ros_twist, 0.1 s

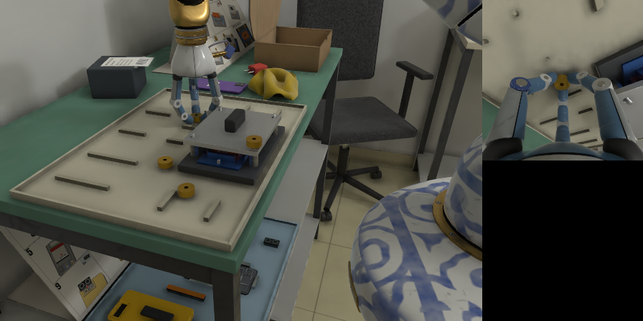R 484 -381 882, 0 0 -100, -27 96 0, 20, tips 0 -19 147, 14 9 146, -16 10 147. Base. Camera 326 355 1208, 8 -86 -51, -100 -9 -1

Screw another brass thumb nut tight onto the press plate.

twist: {linear: {x: 0.001, y: 0.000, z: 0.053}, angular: {x: 0.00, y: 0.00, z: 0.00}}
gripper: {position: 0.005}
thumb: {thumb_x: 0.000, thumb_y: 0.000, thumb_z: 0.000}
index: {index_x: 0.000, index_y: 0.000, index_z: 0.000}
middle: {middle_x: 0.012, middle_y: -0.003, middle_z: -0.005}
cmd_vel: {linear: {x: 0.000, y: 0.000}, angular: {z: 0.00}}
